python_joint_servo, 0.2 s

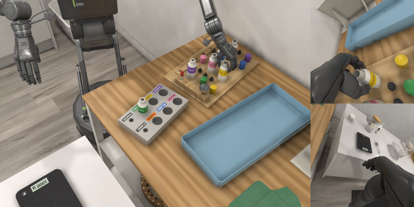R joints 119 51 -105 106 -102 71 -122, 518 -220 317, 0 0 -100, 100 0 0, 96, tips 15 -12 123, 21 106 124, 4 106 125, -13 107 122, -28 104 102. L joints 83 86 -100 88 55 -49 63, 433 618 92, 0 0 -100, -74 -68 0, 39, tips 15 -20 124, 24 -75 126, 6 -75 125, -10 -40 64, -21 -39 58. Torso joints 314. Base. Camera 1396 43 1081, -62 14 -77, 22 98 0
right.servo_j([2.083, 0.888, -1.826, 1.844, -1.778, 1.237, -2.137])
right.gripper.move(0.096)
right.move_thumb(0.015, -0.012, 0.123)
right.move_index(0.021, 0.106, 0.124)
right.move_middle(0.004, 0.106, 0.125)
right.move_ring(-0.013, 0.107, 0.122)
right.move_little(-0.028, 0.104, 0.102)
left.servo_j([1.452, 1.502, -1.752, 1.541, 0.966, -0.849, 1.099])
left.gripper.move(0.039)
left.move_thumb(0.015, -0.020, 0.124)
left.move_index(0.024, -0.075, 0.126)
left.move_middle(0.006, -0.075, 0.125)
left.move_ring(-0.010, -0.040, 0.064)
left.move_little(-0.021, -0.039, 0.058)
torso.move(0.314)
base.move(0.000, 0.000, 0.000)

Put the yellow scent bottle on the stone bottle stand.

left.servo_j([1.455, 1.503, -1.749, 1.543, 0.969, -0.854, 1.093])
left.gripper.move(0.023)
left.move_thumb(0.017, -0.036, 0.121)
left.move_index(0.023, -0.065, 0.124)
left.move_middle(0.006, -0.066, 0.123)
left.move_ring(-0.010, -0.040, 0.061)
left.move_little(-0.020, -0.040, 0.055)
